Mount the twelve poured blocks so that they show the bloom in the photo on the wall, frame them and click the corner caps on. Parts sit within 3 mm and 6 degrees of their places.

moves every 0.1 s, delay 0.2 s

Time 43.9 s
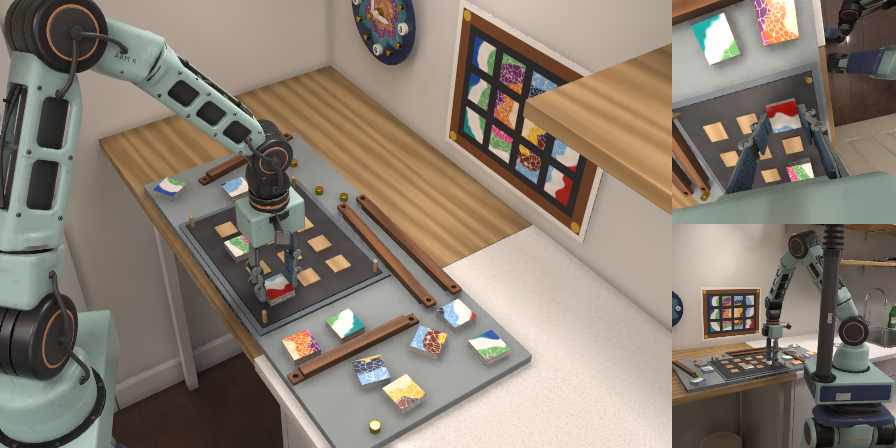C541 R475737485500600500416500446047e420605456

hold
hold
R500497500
R500491501
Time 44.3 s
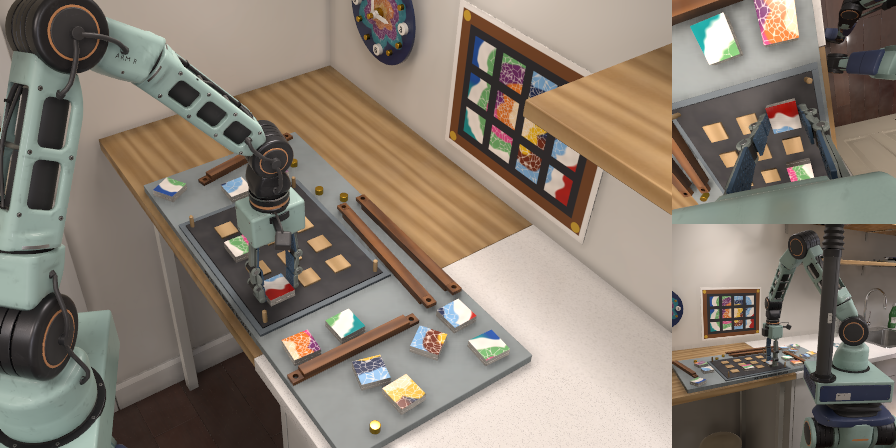C541 R475737485500600500416500446051e421605456

R502484500
R505479497
R513481491
R523488484500499500500
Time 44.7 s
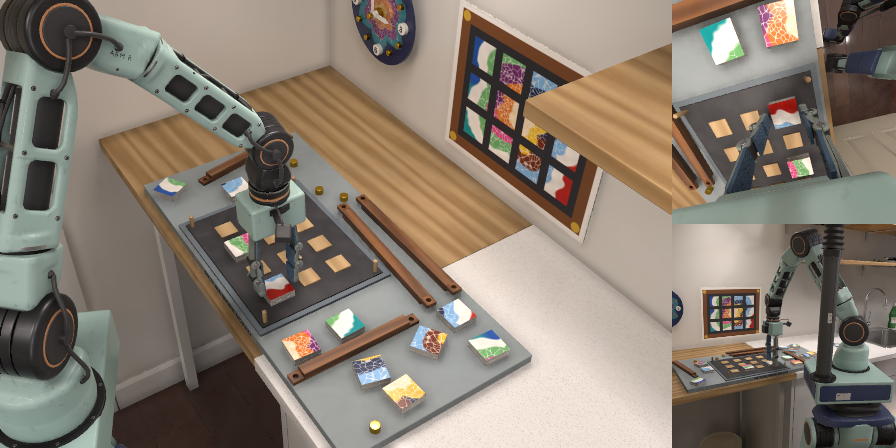C541 R476732485500600500416500445051e419603454

R534494479500499500508
R543498474500499500500
R544500472500498500500
R540501474
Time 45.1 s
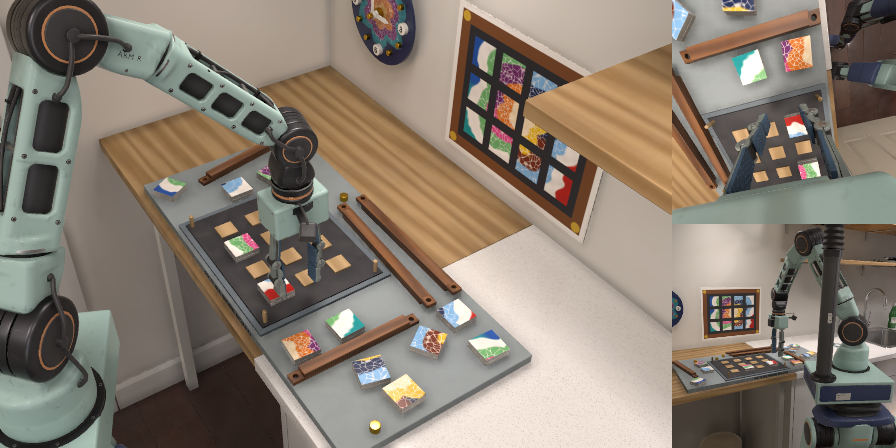C541 R487727477500600500417500445058e423602450

R532504479
R521510487
R511513494499499499500
R504513497e505508508
